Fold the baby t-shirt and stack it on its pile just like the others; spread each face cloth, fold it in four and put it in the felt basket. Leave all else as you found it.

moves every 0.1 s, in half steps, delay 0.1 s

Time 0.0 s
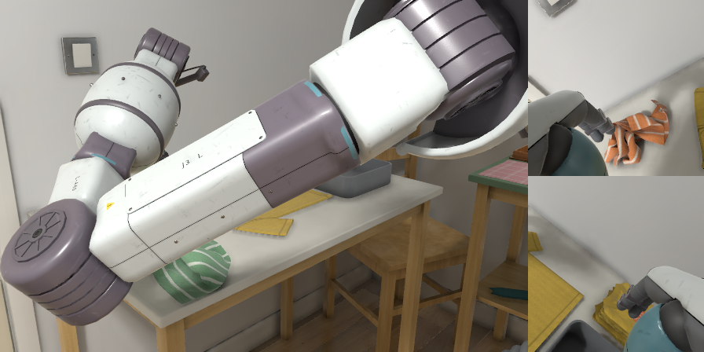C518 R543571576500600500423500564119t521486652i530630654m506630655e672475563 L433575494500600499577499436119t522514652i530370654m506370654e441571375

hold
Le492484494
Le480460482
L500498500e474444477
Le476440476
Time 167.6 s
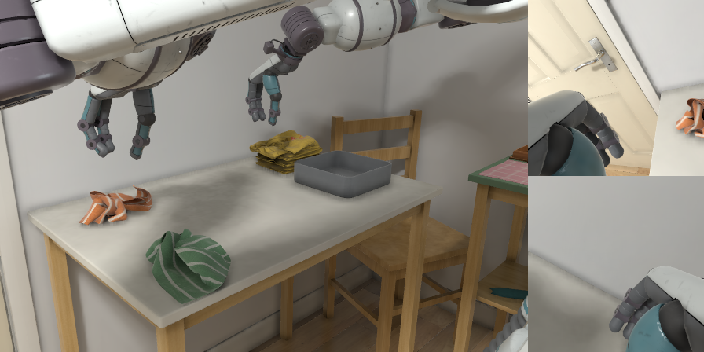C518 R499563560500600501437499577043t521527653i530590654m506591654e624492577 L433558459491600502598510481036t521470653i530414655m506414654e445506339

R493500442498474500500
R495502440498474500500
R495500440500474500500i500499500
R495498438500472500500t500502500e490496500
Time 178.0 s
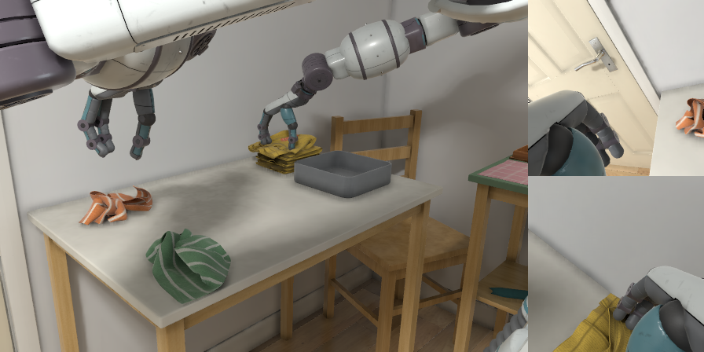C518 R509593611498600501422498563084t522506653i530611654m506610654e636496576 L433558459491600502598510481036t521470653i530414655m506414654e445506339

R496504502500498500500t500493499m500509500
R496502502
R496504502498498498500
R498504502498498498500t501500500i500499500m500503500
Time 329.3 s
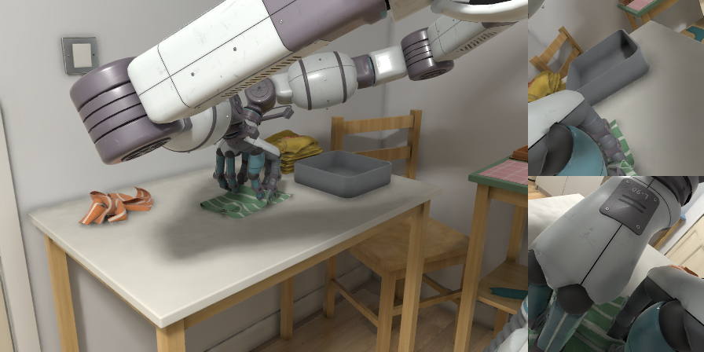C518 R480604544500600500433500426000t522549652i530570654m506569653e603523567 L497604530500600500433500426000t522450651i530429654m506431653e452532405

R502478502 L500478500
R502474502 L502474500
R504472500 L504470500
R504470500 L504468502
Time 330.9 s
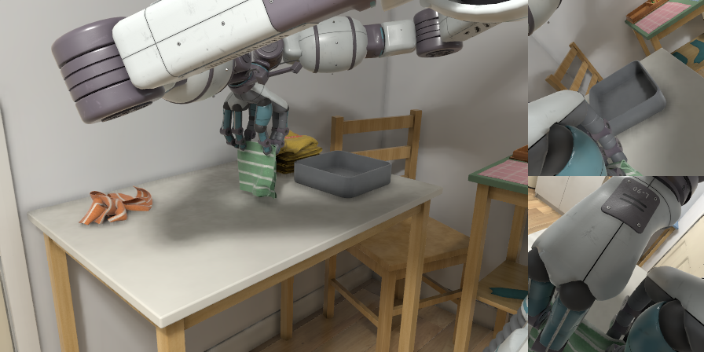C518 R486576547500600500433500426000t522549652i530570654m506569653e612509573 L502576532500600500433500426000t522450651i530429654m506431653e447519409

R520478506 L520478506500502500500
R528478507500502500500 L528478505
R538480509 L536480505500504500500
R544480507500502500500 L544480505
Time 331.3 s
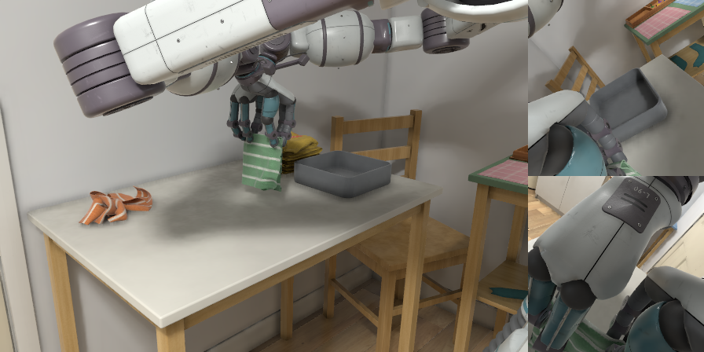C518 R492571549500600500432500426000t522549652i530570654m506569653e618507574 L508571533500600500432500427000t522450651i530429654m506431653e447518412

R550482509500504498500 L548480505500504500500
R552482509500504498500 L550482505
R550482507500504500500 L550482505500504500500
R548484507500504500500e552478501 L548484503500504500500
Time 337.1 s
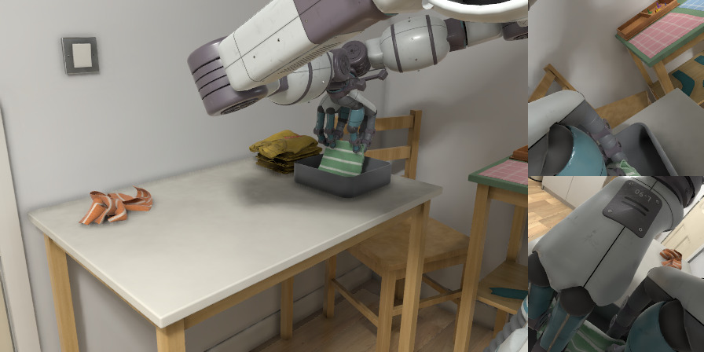C518 R549586585501600501428501431000t522549652i530570654m506568653e664499568 L564586570500600499428499431000t522450651i530429654m506432653e483527459

R512514512 L514512512
R512512512 L512514510
R510514510 L512514510
R510514510e498496502 L510514510
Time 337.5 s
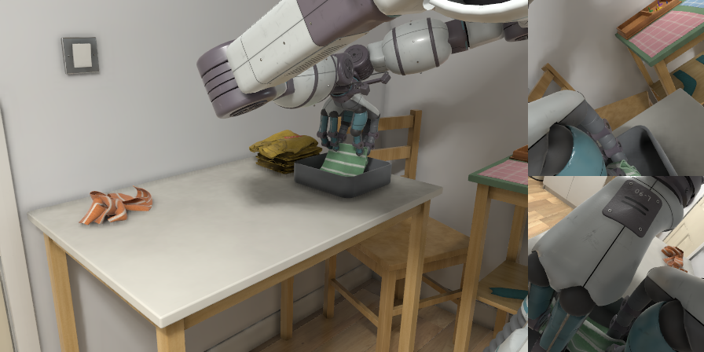C518 R551589588501600501428501431000t522549652i530570654m506568653e664499568 L567589572500600499428499431000t522450651i530429654m506432653e487528461

R508514510 L508514510
R508512510 L508514508
R508514508 L508514508
R508514506 L508514506
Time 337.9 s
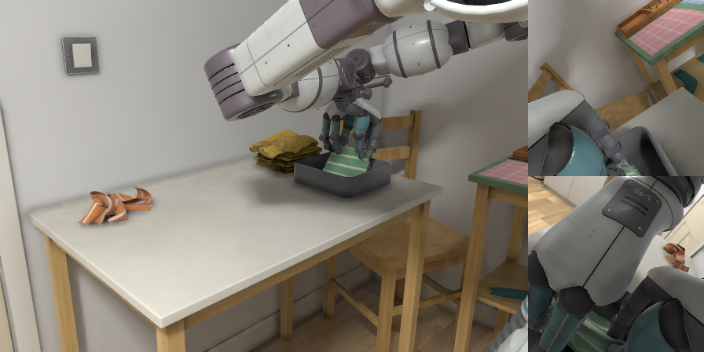C518 R553592590501600501428501431000t522549652i530570654m506568653e664499568 L568592574500600499428499431000t522450651i530429654m506432653e489529462

R506514506 L506514506
R504514506 L506514506
R504514506 L504514504
R504516504 L504516504
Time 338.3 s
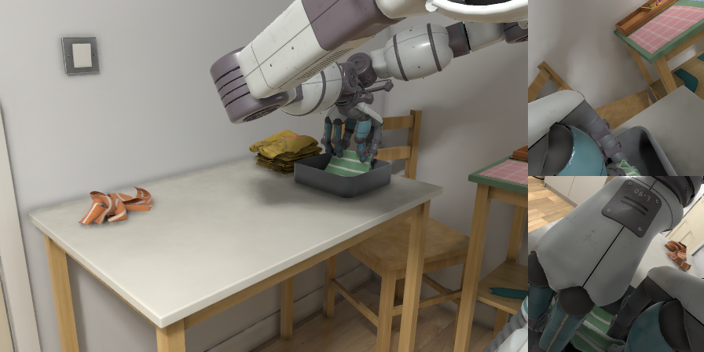C518 R554595591501600501428501431000t522549652i530570654m506568653e664500568 L570595575500600499428499431000t522450651i530429654m506432653e492531463

R504516504 L504516504
R504518504 L504516504
R504518504 L504516504
R504518504 L504518504
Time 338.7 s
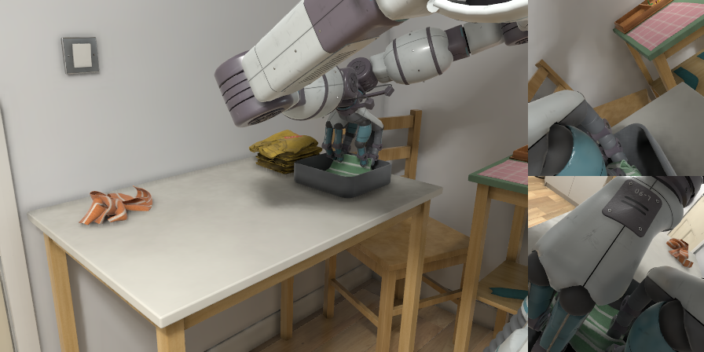C518 R555599592501600501428501431000t522549652i530570654m506568653e663502568 L570599576500600499428499431000t522450651i530429654m506432653e494532463

R504516504 L504518502
R502514504 L502516502
R502514502 L502512502
R502510500 L502508502
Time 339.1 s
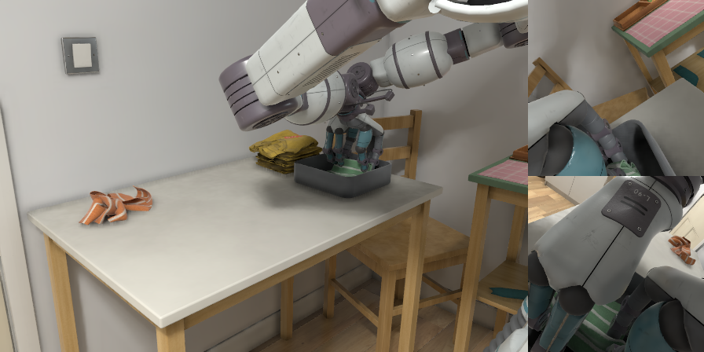C518 R556602592501600501428501431000t522549652i530570654m506568653e663503568 L571602576500600500428500431000t522450651i530429654m506432653e495534463

R502506500 L500506500
R500502500 L500504500
Le498494502
hold
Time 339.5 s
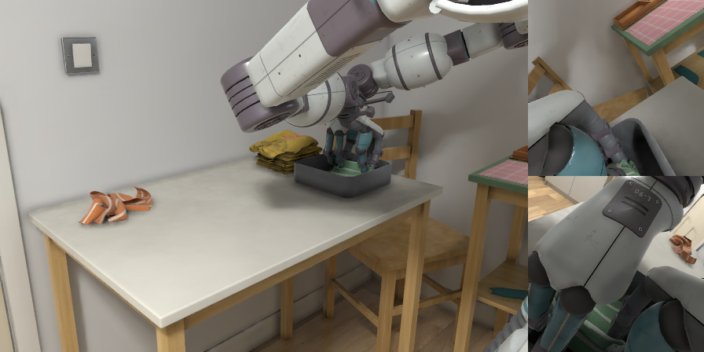C518 R556603592501600501428501431000t522549652i530570654m506568653e662503568 L571603577500600500428500431000t522450651i530429654m506432653e496534464

hold
R500502500
hold
hold
R498496500 L498496498
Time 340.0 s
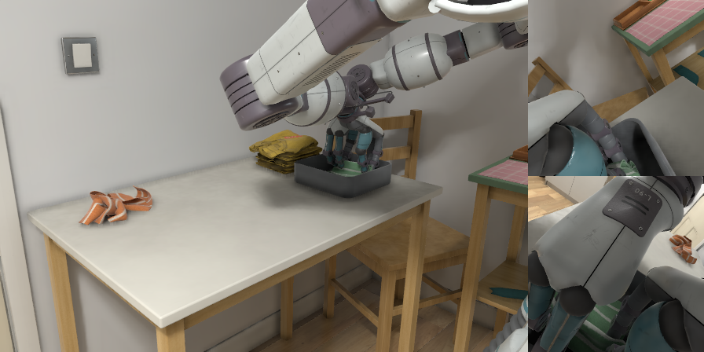C518 R556603592501600501428501431000t522549652i530570654m506568653e662503568 L571603577500600500428500431000t522450651i530429654m506432653e496533464

R498490498 L498490496
R496480494 L494480494
R492474492 L492474492
R490470490 L490468490
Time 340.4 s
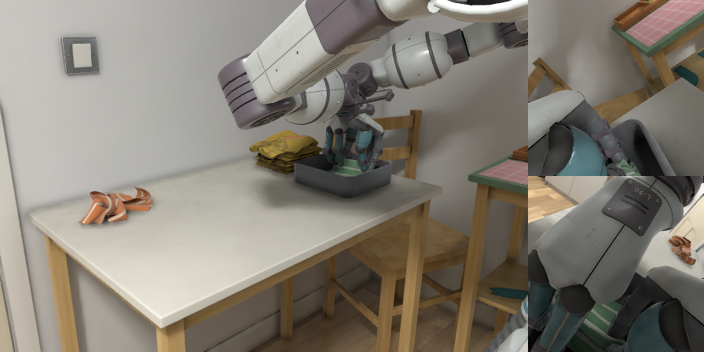C518 R555600592501600501428501431000t522549652i530570654m506568653e663502568 L570600576500600500428499431000t522450651i530429654m506432653e493532463

R490468490 L490466490
R488466490 L488466490
R486468490 L488468488
R486470486 L488470486
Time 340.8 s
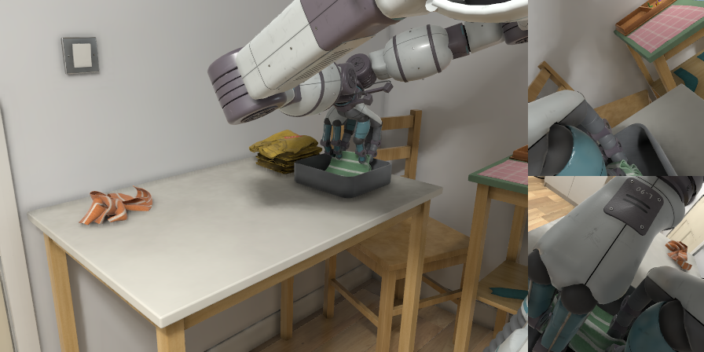C518 R553593589501600501428501431000t522549652i530570654m506568653e664500568 L568593574500600500428500431000t522450651i530429654m506432653e489530461

R486470484e498486504 L486470486
R484468484 L482468484
R480466482 L480466482e472480489
R480468480 L480468480e472480487
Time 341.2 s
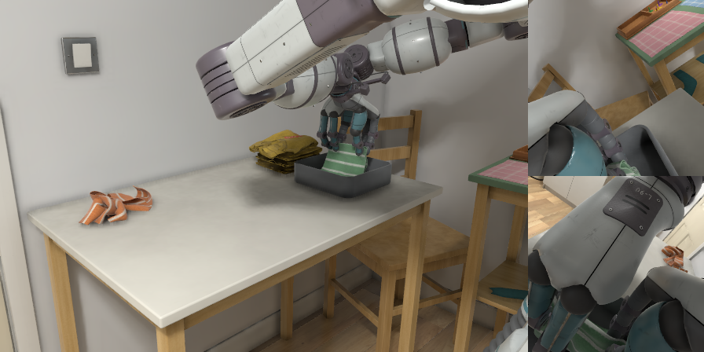C518 R550587586501600501428501431000t522549652i530570654m506568653e664498568 L565586570500600500428500431000t522450651i530429654m506432653e483526459

R480472480 L480472480e474484485
R480480480 L480480480e476490484
R480486480 L480486480
R478492480 L480492480
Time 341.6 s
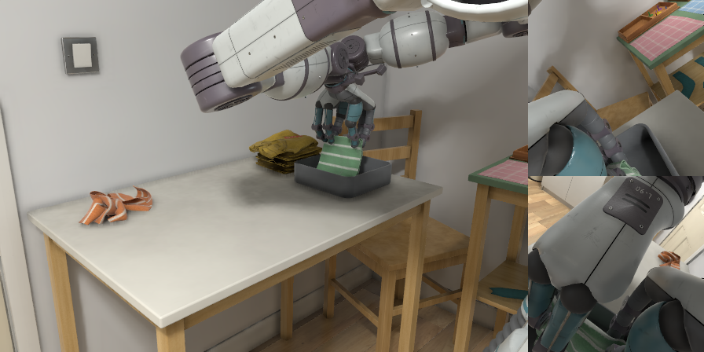C518 R545581582501600501428501431000t522549652i530570654m506568653e662497569 L560581566500600500428500431000t522450651i530429654m506432653e478524455

R476496480 L478496478
R476498476 L476500476
R476498476 L476500476
R476498476 L474498477
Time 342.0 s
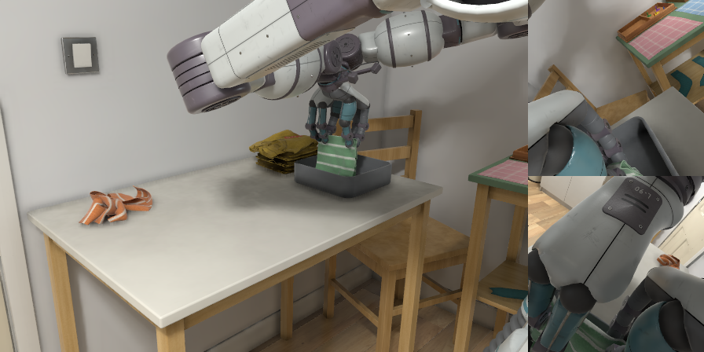C518 R540580577501600501428501431000t522549652i530570654m506568653e660498570 L555580561500600500428500431000t522450651i530429654m506432653e473524450

R476500476 L476500476
R478500478 L478500478
R480500482 L482500482
R486498488 L486498488
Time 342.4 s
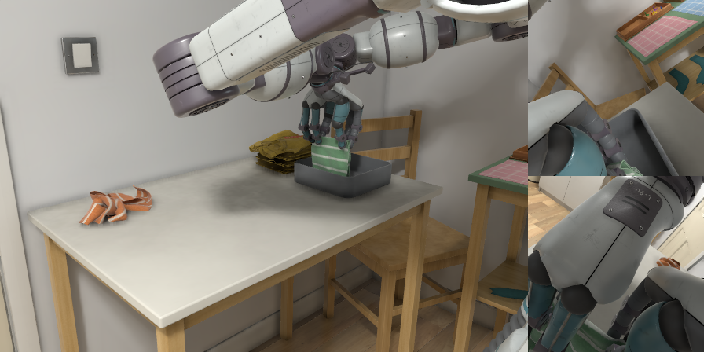C518 R535580573501600501428501431000t522549652i530570654m506568653e657500570 L550580557500600500428500431000t522450651i530429654m506432653e469525445

R492500492 L492500492
R496504496 L498502496
R500508498 L500508500
R502512502 L502512502
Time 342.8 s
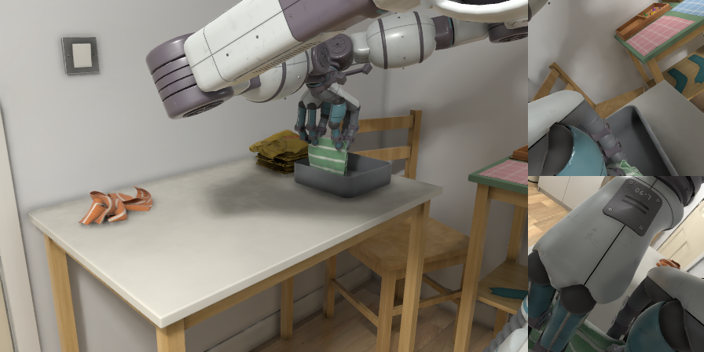C518 R534580571501600501428501431000t522549652i530570654m506568653e656500570 L549580555500600500428500431000t522450651i530429654m506432653e468525444

R502514502 L502514502
R500514502 L502512502
R500510502 L502512502
R504508504e500494502 L504510502
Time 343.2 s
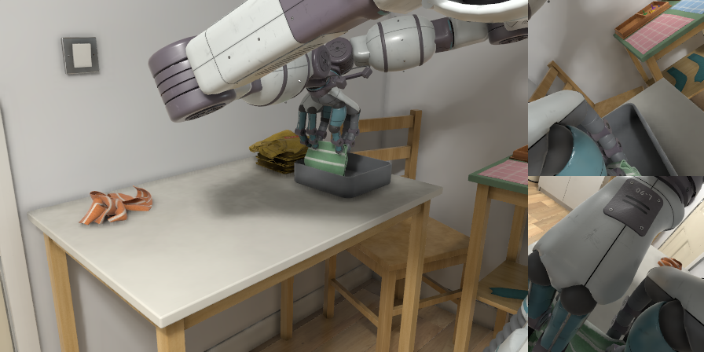C518 R534583571501600501428501431000t522549652i530570654m506568653e655502570 L549583556500600500428500431000t522450651i530429654m506432653e469526444

R508506506 L506506504e502496506
R510504510 L510504510
R512504512 L512502514
R516506516 L516506514
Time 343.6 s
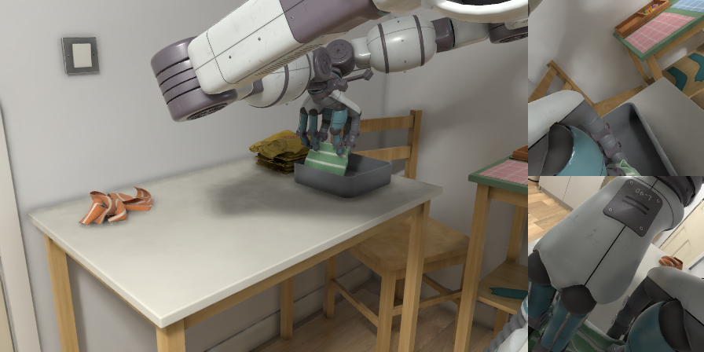C518 R535584573501600501428501431000t522549652i530570654m506568653e656500570 L551584557500600500428500431000t522450651i530429654m506432653e471526446

R518504518 L516504516
R518502518 L518502518
R518502518 L520502518
R518504518 L518504518
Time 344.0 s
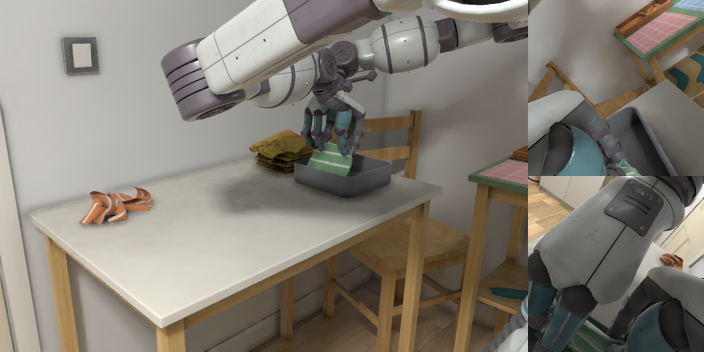C518 R539585576501600501428501431000t522549652i530570654m506568653e659500570 L554585561500600499428499431000t522450651i530429654m506432653e474527450

R516506516 L518506516
R514508514 L516508514
R514510514 L514510514
R514512514 L512512512
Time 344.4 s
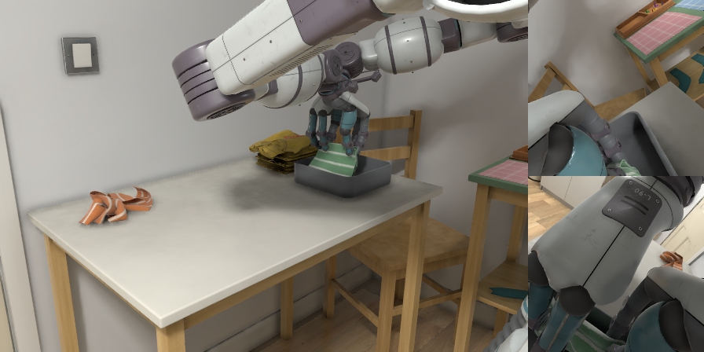C518 R543586580501600501428501431000t522549652i530570654m506568653e660500569 L558587564500600499428499431000t522450651i530429654m506432653e478528453

R512514512 L512512512
R512516512 L512514512
R512516512 L512516512
R512516512 L512516512
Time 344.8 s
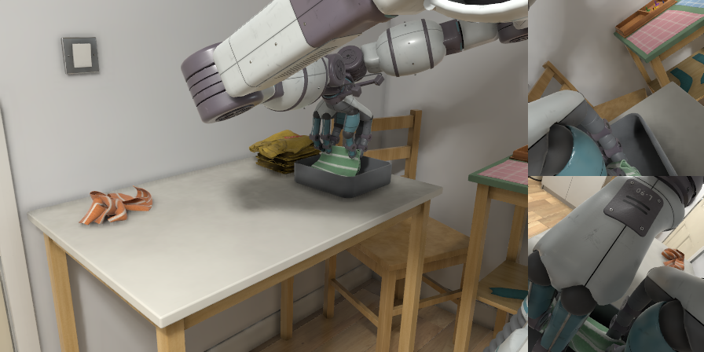C518 R546590582501600501428501431000t522549652i530570654m506568653e661500569 L561590566500600499428499431000t522450651i530429654m506432653e481529455

R512514512 L512514512
R512514512 L512514510
R512514512 L512514510
R510514512 L510514510
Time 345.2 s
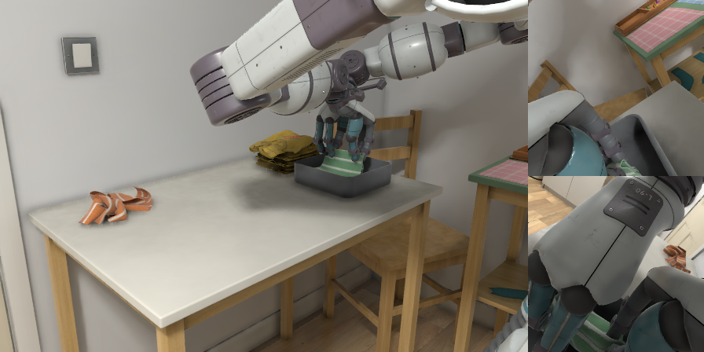C518 R548593585501600501428501431000t522549652i530570654m506568653e662501568 L563593569500600499428499431000t522450651i530429654m506432653e485531457

R510512510 L510514510e512500510
R510512510 L510514510e512498510
R510512510 L510512510e512502510
R510514510 L512512510
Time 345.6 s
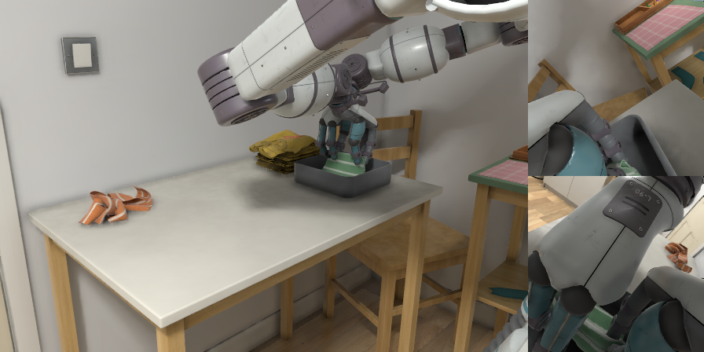C518 R550595587501600501428501431000t522549652i530570654m506568653e662502568 L565596571500600499428499431000t522450651i530429654m506432653e487531459

R510514510 L510512510
R510512512 L508512510
R510514510 L510514510
R510514510 L512514510
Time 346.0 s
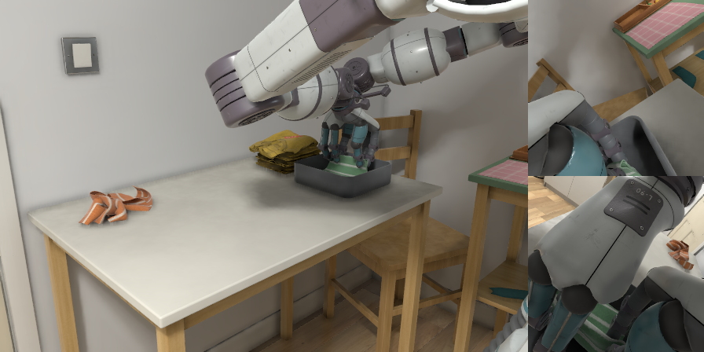C518 R553598589501600501428501431000t522549652i530570654m506568653e662503568 L567598573500600499428499431000t522450651i530429654m506432653e491532461

R510514510 L512514512
R510514510 L512514510
R510512510 L510512508
R506508508 L506508506
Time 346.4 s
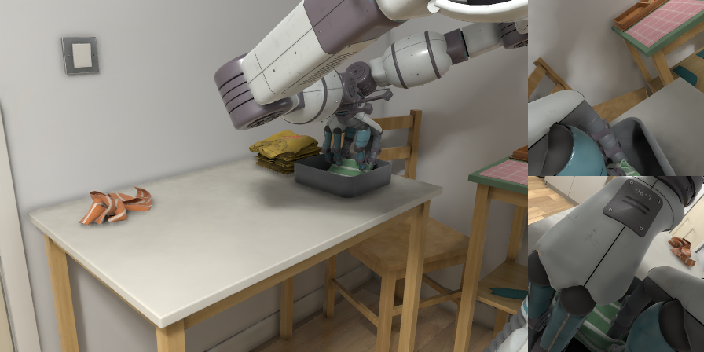C518 R555601591501600501428501431000t522549652i530570654m506568653e663503567 L570601575500600499428499431000t522450651i530429654m506432653e494533463

R504506504e498496502 L504506504
L502504502
hold
hold
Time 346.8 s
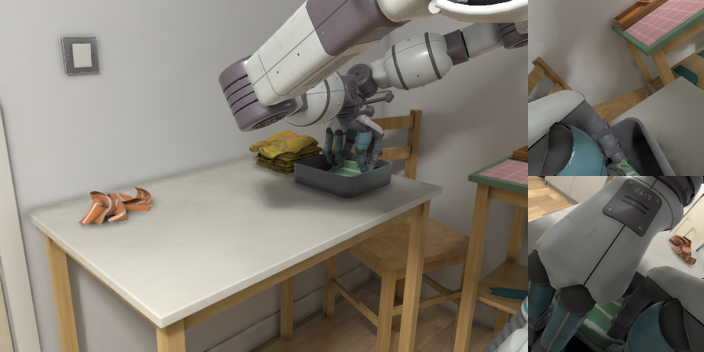C518 R556602592501600501428501431000t522549652i530570654m506568653e662503568 L571602576500600500428500431000t522450651i530429654m506432653e495534463

Rt500509497i500493498m500499500 Lt501491497
Rt500508498i500494498 Lt501492498i499507498m501500500
R500498500t500507498i500495498m500499500 L500498500t501493498i499506498
R498498498t500502499i500498499m500502500 L498496498t501499500i499503499m500498501
R498496498t499494501i500503500m500505501 L498496498t500507501i500498500m499494501
R498496498t499491501i500505501m500506501 L498496498t500509501i500496500m499494501
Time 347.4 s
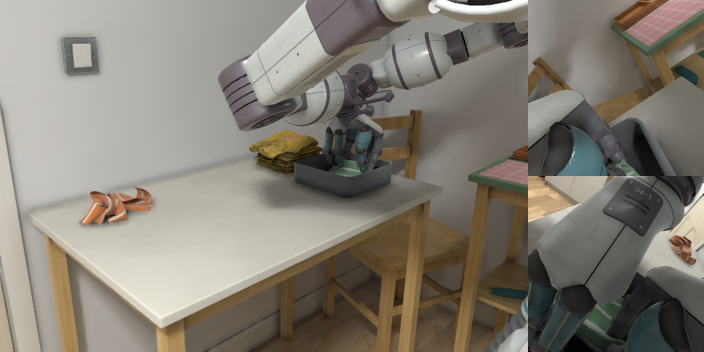C518 R555602592501600501428501431002t522548652i530570654m506571654e662503568 L570602576500600500428499431002t521451652i530429654m506429654e495534463

R498496498 L500496500t500509502i500496501
R500496498t500493501i500506501m500505500 L500494500t500508501i500495501m500496501
R500494500t500497500i500503500m500502500 L500494500t500504500
R500492502t500496500i500504500m500504500 L500492500t500503500i500497500m500496500
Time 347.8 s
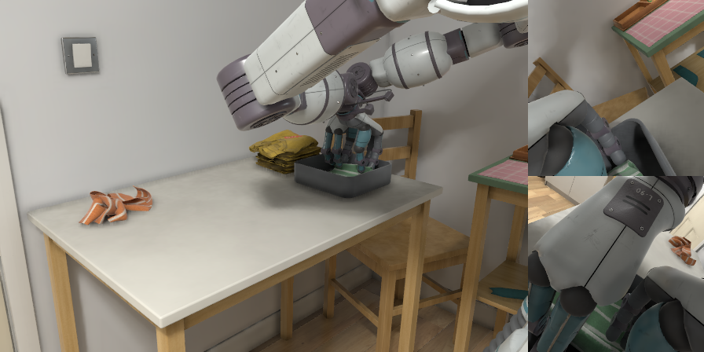C518 R555601591501600501428501431017t521539653i530577655m506577654e663502568 L570601576500600500428499431018t521461653i530423655m506423655e494533463

R502490502t500498500i500502500m500502500 L502490500t500501500m500498500
R502488502t500497500i500503500m500503500 L502488502t500503500i500497500m500497500
R502486502t500497500m500502500 L502486502
R502484500i500502500m500502500 L502484502i500498500m500498500
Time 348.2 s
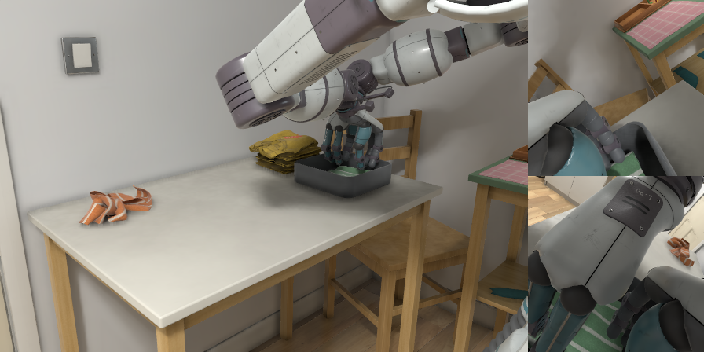C518 R556598592501600501428501431023t521536653i530580655m506580654e663501568 L571598576500600500428500431023t521464653i530420655m505420655e494532463

R500480500i500502500m500502500 L500480500t500502500i500498500m500498500
R498476500 L498476498
R496472498t500499500 L496472496e488482502
R496468498m500501500 L496466496e484478502
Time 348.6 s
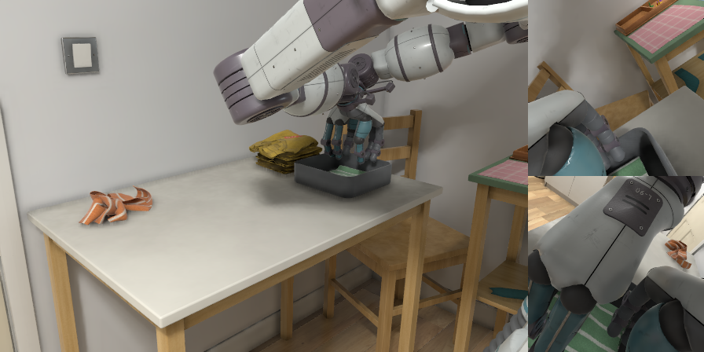C518 R555594592501600501428501431026t521535653i530582655m506582654e665500568 L570593576500600500428500431027t521465653i530418655m505418655e492530464

R494462498 L494462494
R494460498 L494462492
R492456498t500499500i500501500m500501500 L492458490t500501500i500499500m500499500
R492458498 L490460488
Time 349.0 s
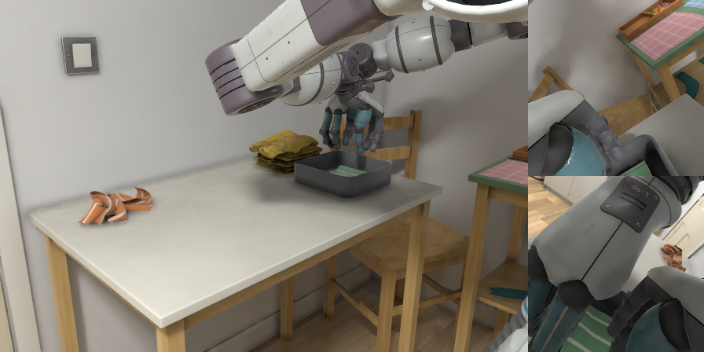C518 R554585591501600501428501431028t521534653i530582655m506582654e666497568 L569585574500600500428500431027t521466653i530418655m505418655e488526463

R492464496t500498500i500501500 L490462488t500502500i500499500m500499500
R490468498 L490466490i500499500
R488472498 L486472486
R484476496498502500500e492490504 L482478482
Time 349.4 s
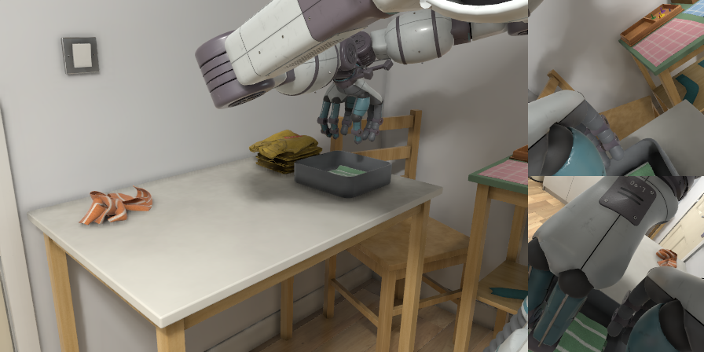C518 R552578591501600501428501431030t521532653i530583655m506583654e666496568 L567578572499600500428500431030t521467653i530417655m505417655e484523462

R478480492498504500500i500501500m500501500 L474480479500496500500i500499500m500499500
R470480491500506500500 L465478473500492500500
R466484485500506500500t500499500i500502500m500501500 L455482465500488498500t501501500i500499500m500498500e453490463
R458480485500508500500m500501500 L445480461500486498500e447488457
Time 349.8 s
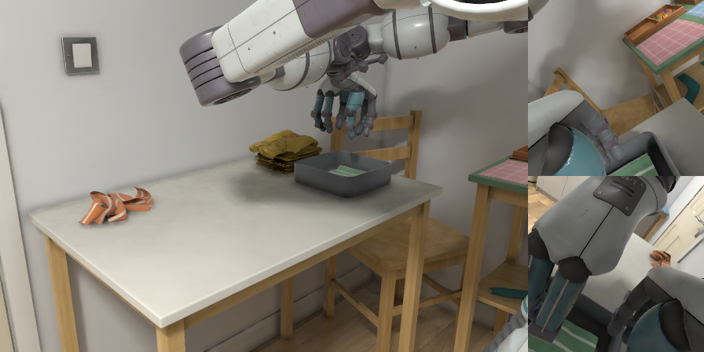C518 R546574589501600500425501433031t521532653i530584655m506584654e663495569 L560573566500600500431500427031t521467653i530416655m505416655e476521455

R454478485500510500500m500501500 L437480457498484500500t500502500i500499500
R448480481500512500500 L433482453498484500500t500501500
R446482481500514502500 L429482451500482500500
R444482479500514502500 L425482447500480500500
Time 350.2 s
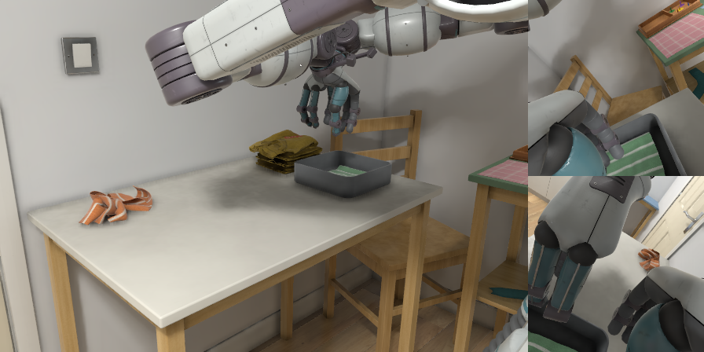C518 R535570585501600500420501440033t521532653i530585655m506585655e658496571 L545569556500600500441500419033t521469653i530415655m505415655e465520443

R440482479500514500500t501499500i500501500m500501500 L423482445498478500500t500501500i500499500m500499500
R440482479500514500500 L419484446498478500500e449488425
R440484479500516502500t500498500m500501500e466500509 L419486444500478500500e453488423
R440486477500516502500m500501500e466498509 L419486446500478500500t500501500e456490421
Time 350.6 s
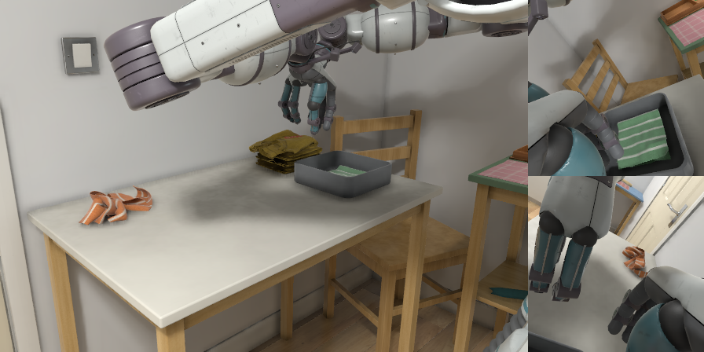C518 R523566581501600500414501449035t521531653i530586655m506586655e651497572 L528566544500600500455500411035t521469653i530414655m505414655e454519426

R440484477500514502500 L421486446498478500500e463492423
R442488477500514500500 L423488447498478500500e467492425
R446488481500514500500i500501500m500501500 L425488451500480500500t500501501i500499500m500499500e473490427
R448490481500514502500 L429490455500480500500t500501501e477490430
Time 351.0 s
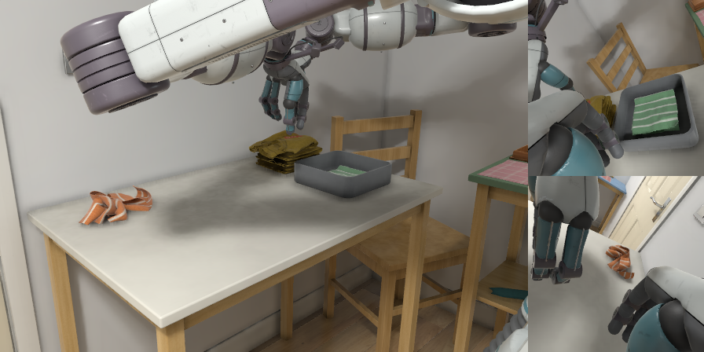C518 R510563576501600499409501459036t521530653i530586655m506586655e643498574 L512563533500600501470500405036t521470653i530414655m505414655e447517410

R452490483500512502500t500499500i500501500m500501500 L437490457498482500500t500501500i500499500m500498500e481490438
R460494485500512500500 L445494461498484500500e483492444
R464492489502510502500i500501500m500501500 L451492469500486500500t500501500i500499500
R470494491502508502500 L457494473500488500500t500501500
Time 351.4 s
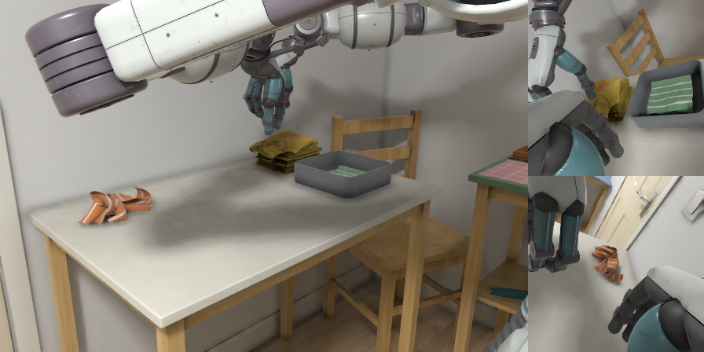C518 R501561573500600500406500467038t521529653i530587655m506587655e636498575 L500561525500600500482500402038t521471653i530413655m505412655e443515397

R478494492500506500500 L470496479500490500500
R484496494 L480498486
R492500496500502500500 L488498494498498500500
L496500498498498500500
